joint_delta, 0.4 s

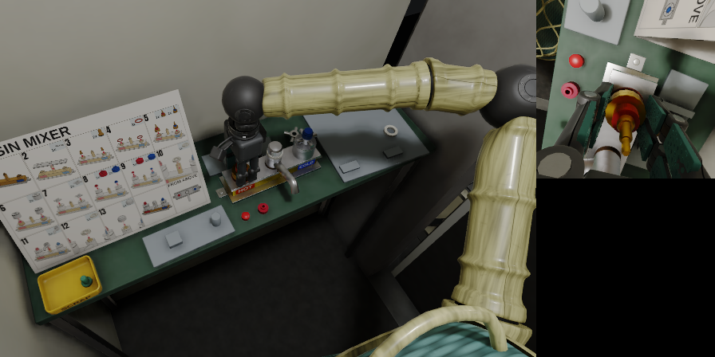R joints 122 29 72 110 -64 -79 -28, 636 6 76, 0 1 -100, 98 21 0, 42. Torso joints 465. Base. Camera 147 155 832, 50 -22 -84, -29 -95 8

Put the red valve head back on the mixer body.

R563476423499551556972490 T499 B500500500
